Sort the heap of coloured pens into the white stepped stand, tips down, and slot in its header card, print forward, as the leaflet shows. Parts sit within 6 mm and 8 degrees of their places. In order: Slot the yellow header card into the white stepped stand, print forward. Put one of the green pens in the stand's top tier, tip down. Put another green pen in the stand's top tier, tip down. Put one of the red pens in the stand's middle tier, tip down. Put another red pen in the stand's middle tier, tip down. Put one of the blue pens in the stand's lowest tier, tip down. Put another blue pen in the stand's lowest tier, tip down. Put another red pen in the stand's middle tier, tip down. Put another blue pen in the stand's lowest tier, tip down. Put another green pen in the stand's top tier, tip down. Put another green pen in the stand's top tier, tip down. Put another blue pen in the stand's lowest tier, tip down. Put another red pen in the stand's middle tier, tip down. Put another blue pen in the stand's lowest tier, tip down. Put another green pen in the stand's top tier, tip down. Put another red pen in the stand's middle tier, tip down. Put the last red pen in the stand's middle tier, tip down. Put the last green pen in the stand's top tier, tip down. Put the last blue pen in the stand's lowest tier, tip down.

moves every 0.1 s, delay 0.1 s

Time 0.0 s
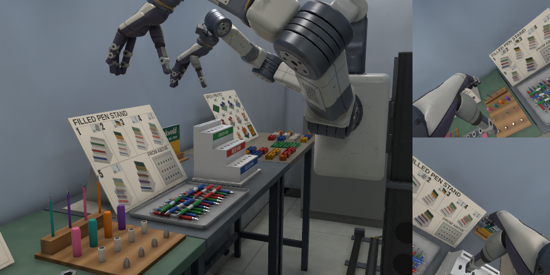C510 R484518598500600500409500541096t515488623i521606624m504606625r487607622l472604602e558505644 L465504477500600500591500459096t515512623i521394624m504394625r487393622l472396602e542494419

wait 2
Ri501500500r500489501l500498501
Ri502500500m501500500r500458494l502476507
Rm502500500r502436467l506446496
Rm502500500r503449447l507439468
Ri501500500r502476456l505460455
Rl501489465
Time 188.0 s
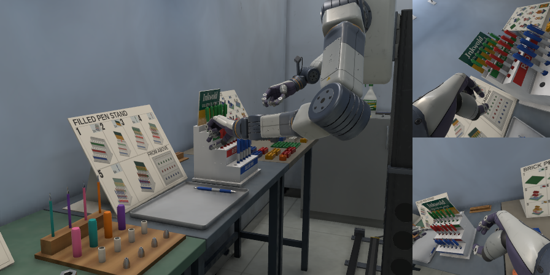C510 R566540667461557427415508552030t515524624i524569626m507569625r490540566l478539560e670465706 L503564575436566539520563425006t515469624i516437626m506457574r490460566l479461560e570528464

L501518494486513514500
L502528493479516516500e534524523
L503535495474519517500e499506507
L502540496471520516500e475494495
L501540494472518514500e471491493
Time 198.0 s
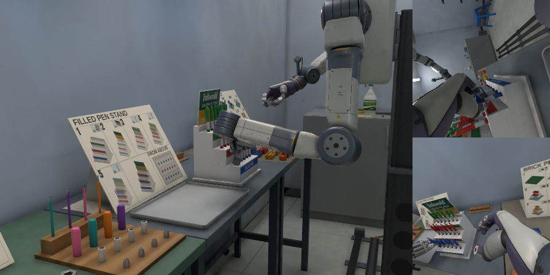C510 R566540667461557427415508552030t515524624i524569626m507569625r490540566l478539560e670465706 L524574591469550581406499465000t515464625i516441625m507457572r490460564l478461558e583554504

L500507500t500501500i500499500
L500503500t500503500i500498500
Lt500504500i500496500
hold
Li499499500m500500501r500500501l500500501
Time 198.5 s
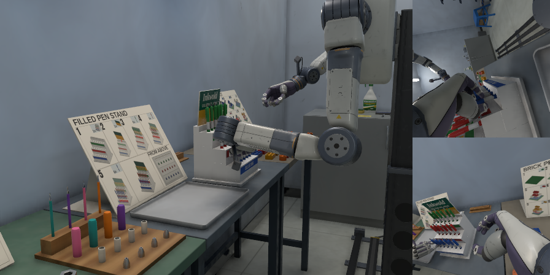C510 R566540667461557427415508552030t515524624i524569626m507569625r490540566l478539560e670465706 L524577591469550581406499465005t515467625i516438626m507456572r490460564l478461558e583555505

hold
L501499499m500500501r500500501
L502496496r500500501
L501493490l501500501
L498488482m500500501
L493485474t500507500i500493500
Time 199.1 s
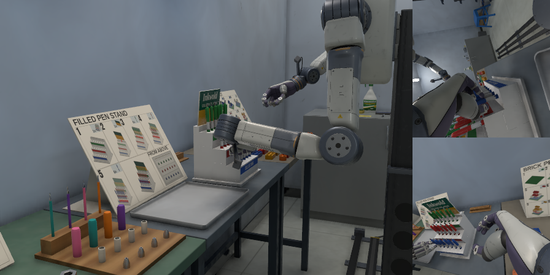C510 R566540667461557427415508552030t515524624i524569626m507569625r490540566l478539560e670465706 L524575589469550581407499465006t515468625i515438626m507457574r490460566l479461559e584554504

L484484466t500519500i500481500
L476485462t500521500i500479500e485493483
L470488462i500485499e480493486
L467489463e477492487
L470492468e478492488
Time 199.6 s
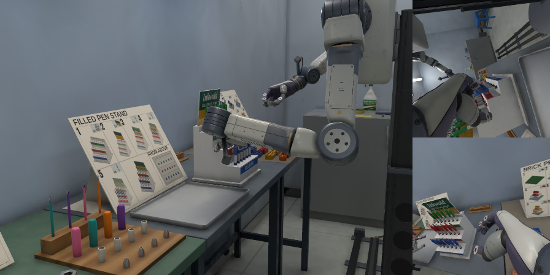C510 R566540667461557427415508552030t515524624i524569626m507569625r490540566l478539560e670465706 L514568572469550581406499465037t515489625i515417625m507456574r490460566l479461560e579551495

L476493474e482493491
L484496483
L490497489
L495499495
hold
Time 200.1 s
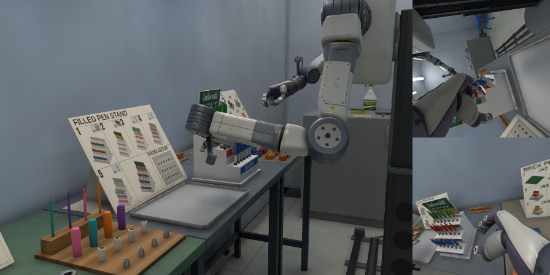C510 R566540667461557427415508552030t515524624i524569626m507569625r490540566l478539560e670465706 L505566562469550581406499465039t515491625i515416625m507456574r490460566l479461560e571548491

hold
hold
hold
hold
hold
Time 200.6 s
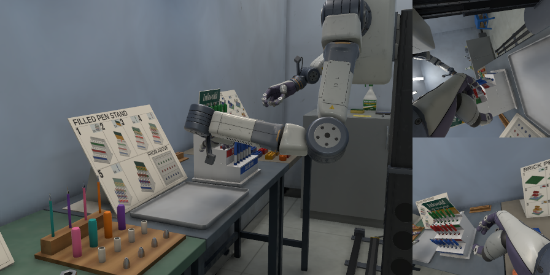C510 R566540667461557427415508552030t515524624i524569626m507569625r490540566l478539560e670465706 L505566562469550581406499465039t515491625i515416625m507456574r490460566l479461560e570548491

hold
hold
hold
hold
hold
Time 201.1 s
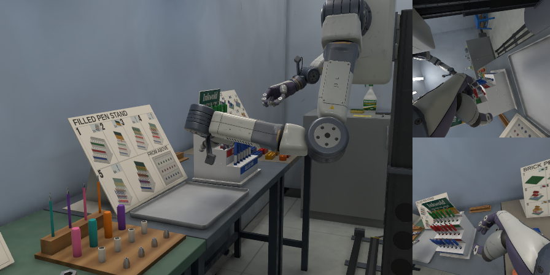C510 R566540667461557427415508552030t515524624i524569626m507569625r490540566l478539560e670465706 L505566562469550581406499465039t515491625i515416625m507456574r490460566l479461560e570548491

done
